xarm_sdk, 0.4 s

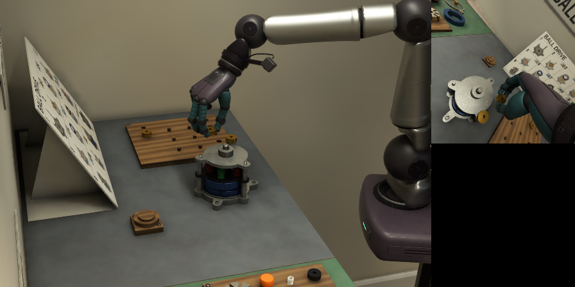R 533 78 126, 1 0 -100, 78 62 0, 18, tips 15 31 124, 24 64 125, 6 64 125, -10 43 56, -22 42 51. Base. Camera 454 1466 844, 4 -88 -48, -100 -6 3
arm.set_servo_cartesian([532.8, 77.7, 125.8, 179.8, 0.2, 128.3])
arm.set_gripper_position(156)
arm.move_thumb(15.3, 31.2, 123.7)
arm.move_index(23.7, 63.7, 125.0)
arm.move_middle(5.6, 64.0, 124.7)
arm.move_ring(-10.1, 42.6, 56.0)
arm.move_little(-22.0, 42.0, 51.0)
base.move(0.0, 0.0, 0.0)

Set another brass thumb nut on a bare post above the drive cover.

arm.set_servo_cartesian([460.6, 149.3, 140.0, 179.8, 0.0, 143.0])
arm.set_gripper_position(24)
arm.move_thumb(16.2, 41.9, 119.8)
arm.move_index(22.9, 57.4, 123.0)
arm.move_middle(5.7, 57.8, 122.3)
arm.move_ring(-10.1, 42.8, 55.6)
arm.move_little(-21.4, 41.3, 50.9)
base.move(-0.1, -0.1, 0.0)
